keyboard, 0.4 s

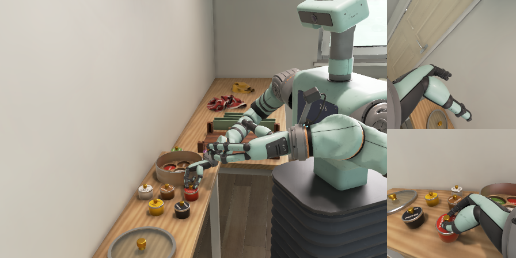R -50 697 1164, -23 64 -73, -95 0 30, 7, tips 13 25 105, 13 53 106, 5 37 62. L 54 275 640, -67 1 74, 72 -23 65, 81, tips 13 10 103, 18 -89 104, 3 -89 105. Base. Camera 746, -2 37 93, 100 6 0

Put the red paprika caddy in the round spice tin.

R> x7 thumb 0 5 -2 index 1 -6 -2 middle 0 0 -2
